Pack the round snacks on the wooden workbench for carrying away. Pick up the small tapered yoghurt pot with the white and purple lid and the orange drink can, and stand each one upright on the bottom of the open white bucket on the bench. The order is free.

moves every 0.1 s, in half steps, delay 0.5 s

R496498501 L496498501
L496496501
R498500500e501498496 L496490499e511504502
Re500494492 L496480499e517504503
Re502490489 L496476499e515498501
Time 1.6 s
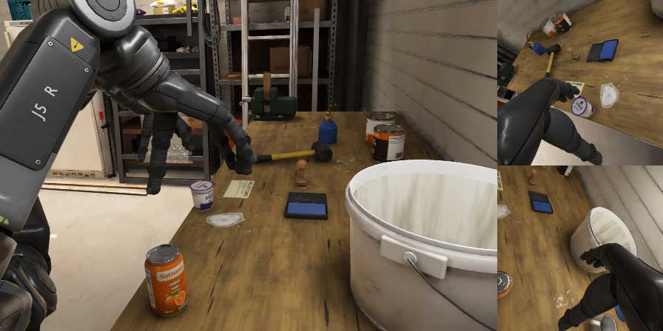C521 R483545352500600500582500557096t515488623i521606624m504606625r487607622l472604602e442549285 L452566441500600500418500443096t515512623i521394624m504394625r487393622l472396602e384534488

Re502488487 L496472499502500498500e510492500
R498500502e501486485 L496466499e508486498
Re501484484 L496462501e505482497
Re500482482 L496460501e505478495
Re500482482 L496458501e503474495
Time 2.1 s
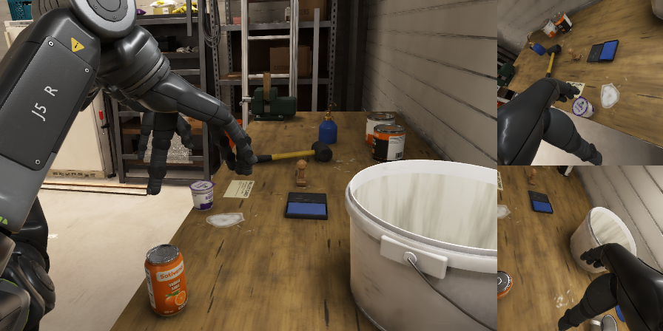C521 R483545352500600500582500557096t515488623i521606624m504606625r487607622l472604602e442548284 L452563440500600500418500443096t515512623i521394624m504394625r487393622l472396602e386534489

Re501482484 L498458500e503474493
Re501484485 L498458502e503474493
R498498500e503486485 L498458502e505476493
Re503486485 L498458502e503474493
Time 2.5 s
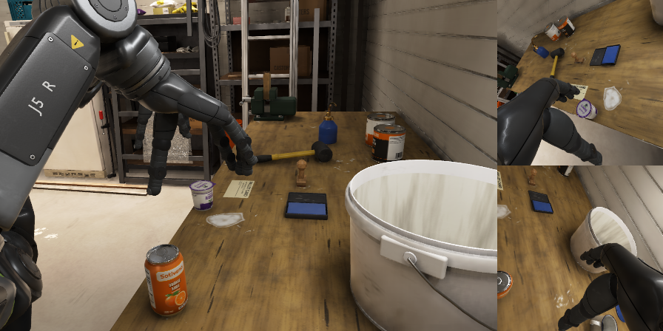C521 R483545353500600500582500557096t515488623i521606624m504606625r487607622l472604602e442544280 L452556440501600501418501443096t515512623i521394624m504394625r487393622l472396602e387531488

R496496501e503486487 L498462500e503474493
Re504488489 L498466502e503478493
Re502492491 L500470502e505486493
Re503496493 L500474502498500500500e509492494
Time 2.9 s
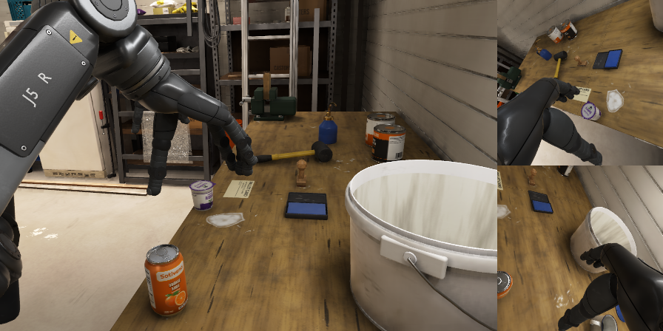C521 R483545352500600500582500557096t515488623i521606624m504606625r487607622l472604602e442540277 L451547440501600501418501443096t515512623i521394624m504394625r487393622l472396602e388525487

R498496502 L498480502e509496494
L498484502e509498494
R496496501 L498494502e513510495
Le511510496
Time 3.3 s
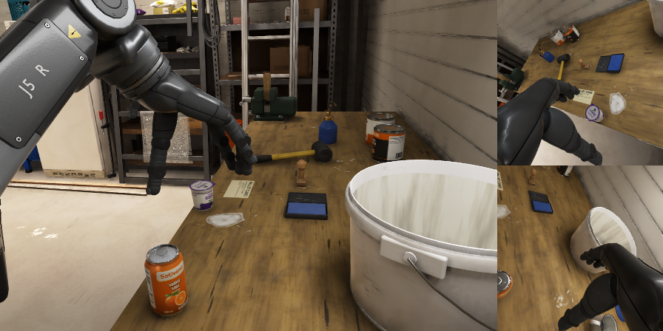C521 R483545352500600500582500557096t515488623i521606624m504606625r487607622l472604602e442537275 L452539440501600501418501443096t515512623i521394624m504394625r487393622l472396602e388521486

L498498502
L498498502500500502500
hold
L496496501500500500500
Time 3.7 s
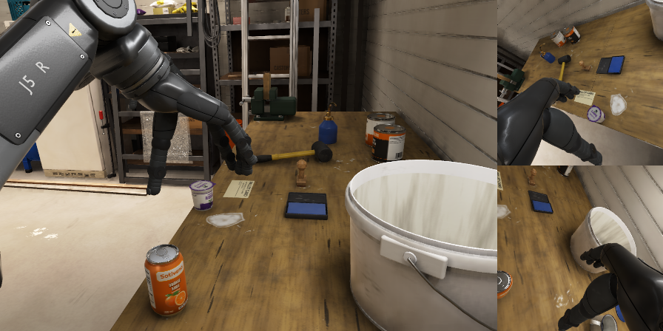C521 R483545352500600500582500557096t515488623i521606624m504606625r487607622l472604602e443536274 L452536440501600500418500443096t515512623i521394624m504394625r487393622l472396602e390521485

hold
R498498502
R498502500500498500500
R496506501498496500500e502508498
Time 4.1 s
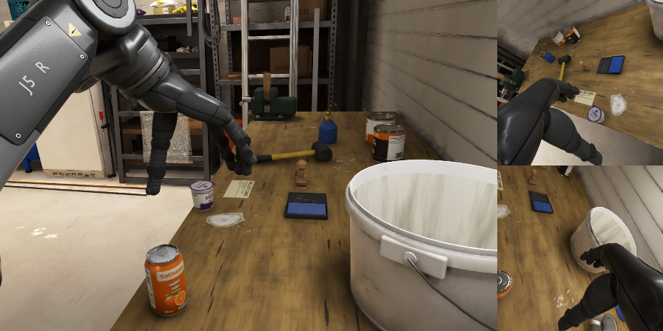C521 R483545352500600500582500557096t515488623i521606624m504606625r487607622l472604602e443536274 L452536441500600500418500443096t515512623i521394624m504394625r487393622l472396602e391522485

R496508499498492502500e499510496
R494510499498490502500e497510496
R494516501499486504500e502516498 L498500502
R492520502499484504500e499516496
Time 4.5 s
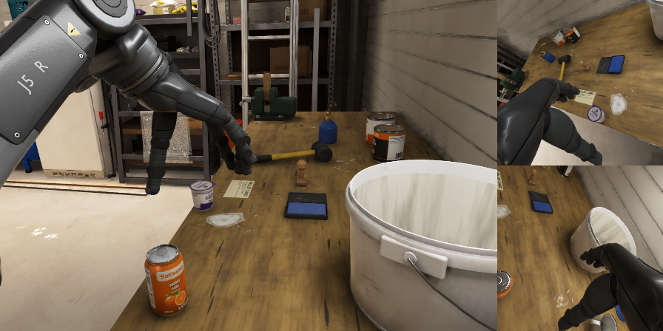C521 R483545352500600500582500557096t515488623i521606624m504606625r487607622l472604602e443537274 L452535440500600500418500443096t515512623i521394624m504394625r487393622l472396602e390522485

R492524502499482504500e502520498
R491526504499478504500e504524497
R489528506499474504500e501524496
R488528511499472504500e504524497
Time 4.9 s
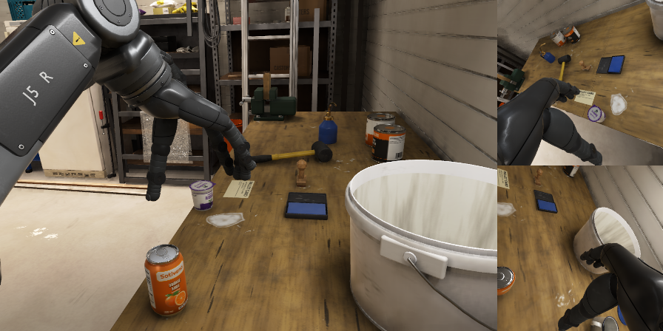C521 R482548352498600499578502562096t515488623i521606624m504606625r487607622l472604602e443539273 L452536440500600500418500443096t515512623i521394624m504394625r487393622l472396602e390522485

R484530513499470504500e509524502
R483530518501468504500e509524502
R482530522501466504500e511520504
R480530522501464504500e513522503
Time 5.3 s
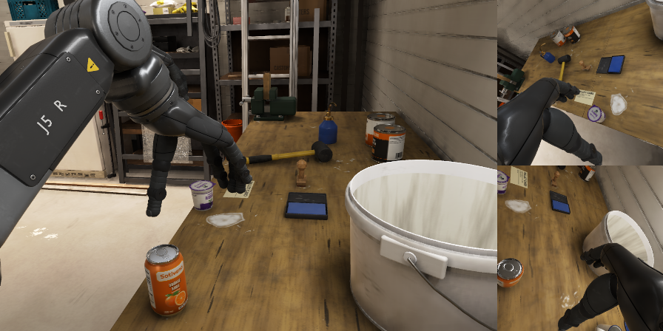C521 R481553352495600498568505573096t515488623i521606624m504606625r487607622l472604602e443543272 L452535440500600500418500443096t515512623i521394624m504394625r487393622l472396602e390522485

R479530525502460502500e516518507
R477528527504460501500e516516507
R476526531504460501500e516514509
R475524530504462499500
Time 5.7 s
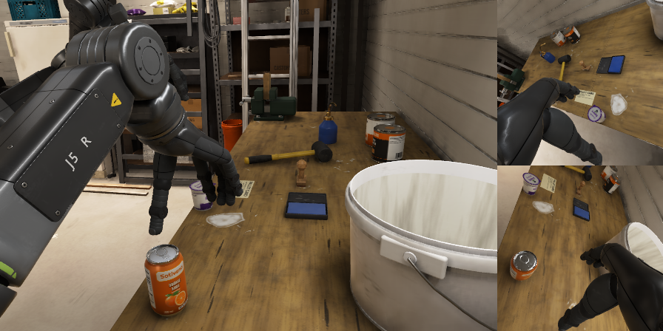C521 R478560355493600496550507586096t515488623i521606624m504606625r487607622l472604602e445548273 L452536441500600500418500443096t515512623i521394624m504394625r487393622l472396602e390522485

R475522530504462499500
R475520530504462499500
R475518528504462497500e520506516
R475516526504464497500
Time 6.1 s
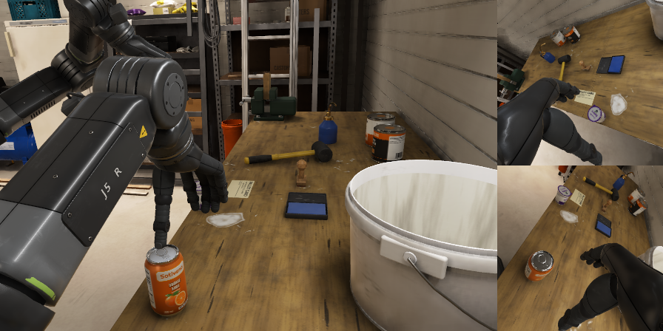C521 R474567360492600496523506597096t515488623i521606624m504606625r487607622l472604602e448552275 L452536441500600500418500443096t515512623i521394624m504394625r487393622l472396602e390522485

R476512523504468497500
R476514521504470497500
R479510519504472497500
R481508516504476497500
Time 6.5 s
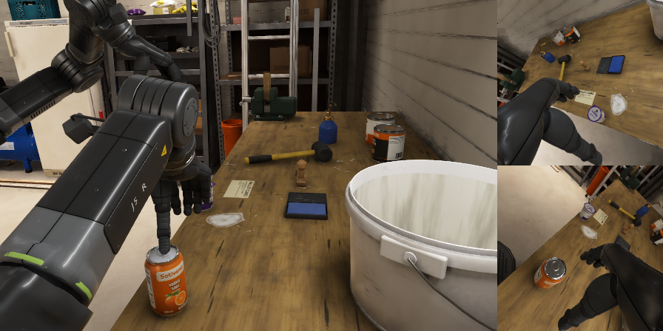C521 R469572366494600496495503600096t515488623i521606624m504606625r487607622l472604602e453554279 L452536441500600500418500443096t515512623i521394624m504394625r487393622l472396602e390522485

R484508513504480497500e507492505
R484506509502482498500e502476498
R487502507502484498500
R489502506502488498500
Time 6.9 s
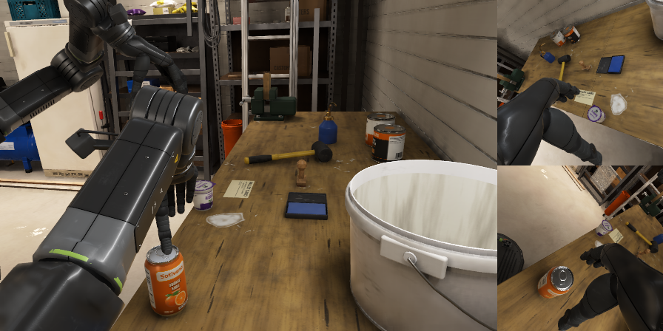C521 R464575371497600498472501596096t515488623i521606624m504606625r487607622l472604602e457557282 L452536441500600500418500443096t515512623i521394624m504394625r487393622l472396602e390521485

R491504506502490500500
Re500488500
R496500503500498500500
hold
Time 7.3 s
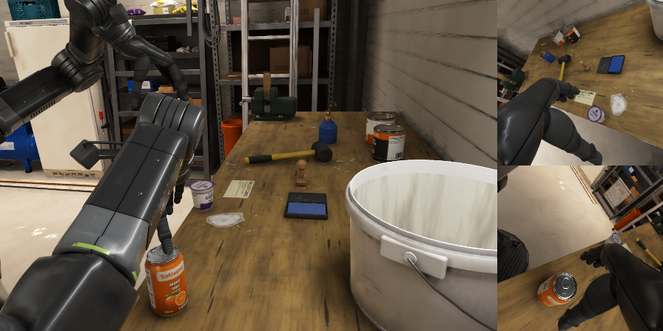C521 R462577373499600499458500591096t515488623i521606624m504606625r487607622l472604602e458555283 L452536441500600500418500443096t515512623i521394624m504394625r487393622l472396602e390521485

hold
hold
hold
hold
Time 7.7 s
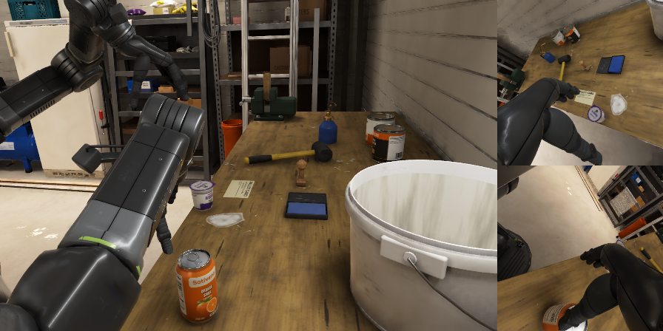C521 R461578374500600500452500588096t515488623i521606624m504606625r487607622l472604602e459555284 L452536441500600500418500443096t515512623i521394624m504394625r487393622l472396602e390521485

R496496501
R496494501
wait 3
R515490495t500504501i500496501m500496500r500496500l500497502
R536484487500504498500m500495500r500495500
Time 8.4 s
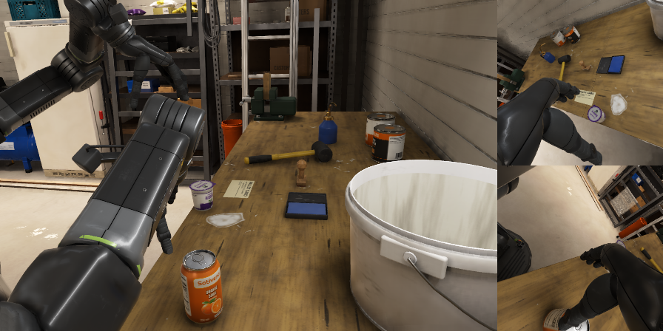C521 R460578374499600500452500588096t515488623i521606624m504606625r487607622l472604602e459555284 L452536441500600500418500443096t515512623i521394624m504394625r487393622l472396602e390521485

R553486481500508498500t500504501i500495501m500495500r500495500l500497502
R563494479500508498500t500503501i500498500m500499500r500496500l500497502
R556508482500506500500t500509502i500496501m500499500
R538518488500506500500t500502500i500499500m500498500
R517514494t500504500i500498500 L496498501
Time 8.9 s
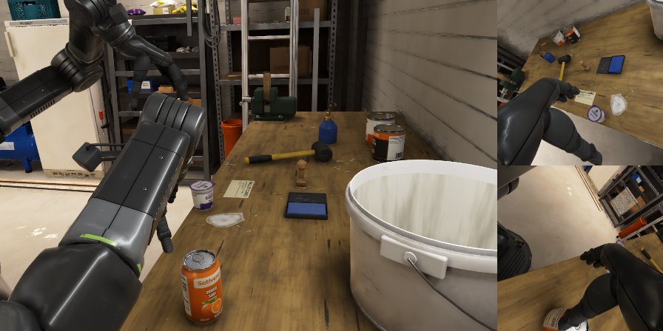C521 R463577374500600500453500588096t515490624i521603625m504604625r488604622l472603603e459555284 L452536441500600500418500443096t515512623i521394624m504394625r487393622l472396602e390521485

Rt500511501i500494501m500496500
Rt500501500i500499500m500499500
Rt500494499i500502499
Ri500504499
